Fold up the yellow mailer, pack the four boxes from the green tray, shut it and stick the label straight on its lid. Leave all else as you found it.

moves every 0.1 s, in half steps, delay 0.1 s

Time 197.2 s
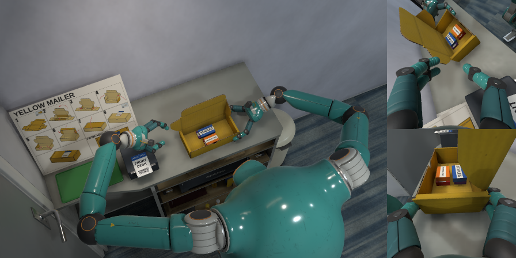C562 R527861444414540468464499593104t500440646i512560647m488561647e639825424 L459834420570559540489564424043t500530645i512470647m488470647e414792322

L478496518493480468500
L479498522491482470500
L485500527491484470500
L492502535491484470500
L497506541490484468500e514550527
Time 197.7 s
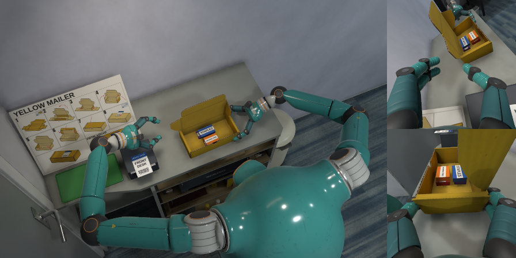C562 R527861444414540468464499593104t500439646i512560647m488561647e639825424 L455833427577541548520557420043t500530645i512470647m488470647e415800325

L500506547488484467500e519560534
L502508548489486470500e522558533
L504510542490488474500e520550532
L502504525496492483500e513530519
hold
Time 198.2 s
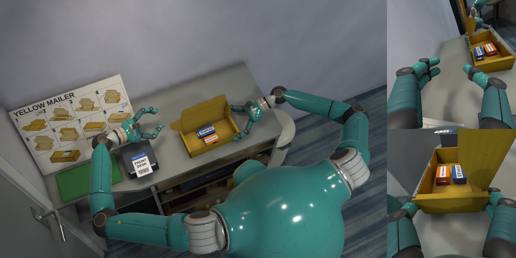C562 R527861444414540468464499593104t500439646i512560647m488561647e639825424 L455834438580526554541542419043t500530645i512470647m488470647e420813333

hold
L500500500
L503500503
L520502504497500497500e504510501
L537502505491498495500e507520501
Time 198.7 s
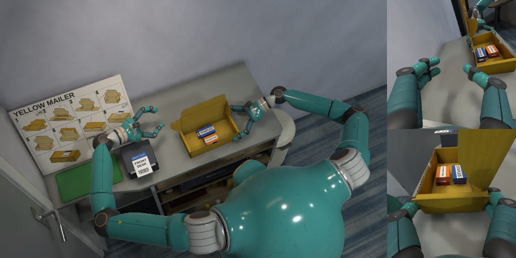C562 R527861444414540468464499593104t500440646i512560647m488561647e639825424 L457834438580526554542541419043t500530645i512470647m488470647e420814333

L543502499491498495500e504516495
L539500491495498496500e500506487
L529502477497498497500e495498475
L522502467
L523506462t500501501
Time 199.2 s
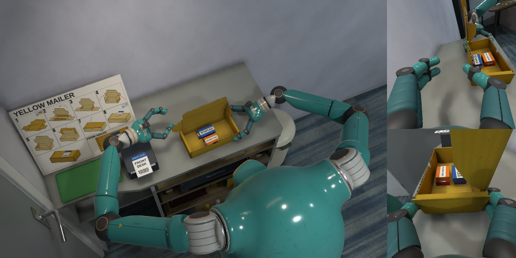C562 R527861444415540467464499593104t500439646i512560647m488561647e639825424 L466835434580526555545536418042t500529645i512470647m488470647e420816328

L527506465
L531508471
L537508481t500504501
L539504496498500499500
L539500512495500496500t500498501i500504500m500505500
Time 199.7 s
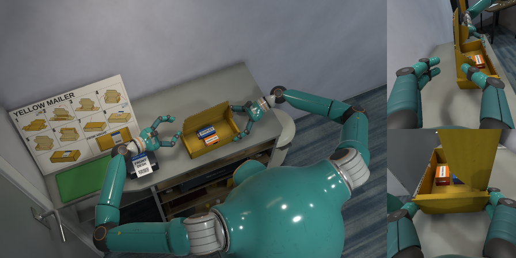C562 R527861444415540466463499593104t500439646i512560647m488561647e639825424 L474836429579526555545536418040t500528645i512470647m488470647e420816322

L533498522492498494500t500496500i500505500m500506499
L524500525489496494500t500495500i500505500m500506500
L516502521491496495500t500495500i500505500m500506500
L511504515492498494500t500495500i500505500m500505500
L511506512494498495500t500495500i500505500m500505500
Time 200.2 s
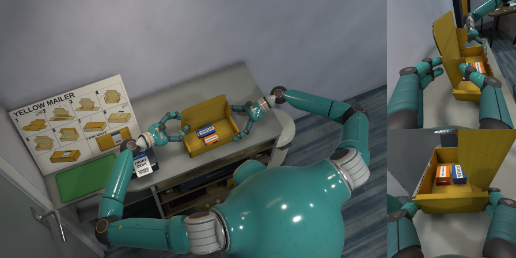C562 R527861444414540468464499593104t500440646i512560647m488561647e639825424 L480836434580526554548526416025t500521645i512478647m488479647e421817328

L510508510494498495500t500495500i500505500m500505500
L510508510493498496500t500501500i500505500m500505500
L510508510493498496500i500505500m500505500
L508504506i500505500m500505500
L503502503498498499500i500505500m500505500
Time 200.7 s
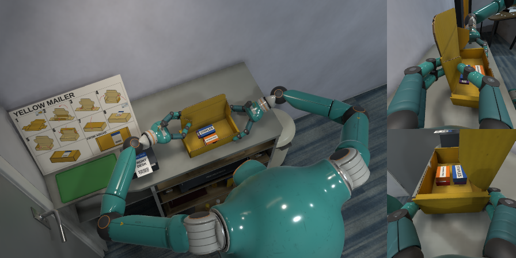C562 R527861444414540468465499594104t500440646i512560647m488561647e639825424 L482838436580526554550520416019t500520645i512483647m488485647e421818331

Li500501500m500505500
Lm500506500
Li500502499m500501499
Lt500490497i500509497m500507497
Lt500481492i500516494m500514493
